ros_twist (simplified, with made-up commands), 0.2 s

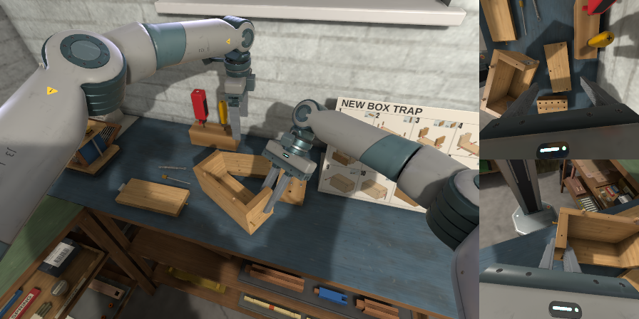R 589 7 98, -53 30 -79, 50 87 -1, 19. L 801 133 193, 0 0 -100, 99 10 0, 109. Base. Camera 226 -61 636, 67 24 -70, 30 -95 -4

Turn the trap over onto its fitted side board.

right_twist: {linear: {x: -0.003, y: 0.003, z: -0.071}, angular: {x: 0.12, y: 0.22, z: -0.01}}
right_gripper: {position: 0.000}
left_twist: {linear: {x: 0.000, y: 0.000, z: 0.000}, angular: {x: 0.00, y: 0.00, z: 0.00}}
left_gripper: {position: 0.109}
cmd_vel: {linear: {x: 0.000, y: 0.000}, angular: {z: 0.00}}
